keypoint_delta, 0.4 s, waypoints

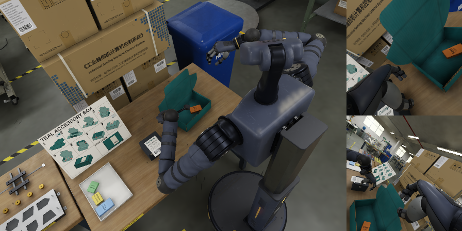R 87 866 985, -50 87 -2, -87 -50 -3, 25, tips 15 27 124, 24 67 125, 6 67 125, -10 40 66, -22 39 60. L -185 1125 804, 0 100 0, 53 0 -85, 60, tips 15 -10 124, 23 -84 125, 6 -84 125, -10 -40 66, -22 -39 60. Base. Camera 2047, -11 79 60, 99 14 0

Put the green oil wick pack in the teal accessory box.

R500500501504503499497499499t500500501r500500500l500500500 L380505409510500512491500487t500500500i500500500m500500500r500500500l500500500 B500500500
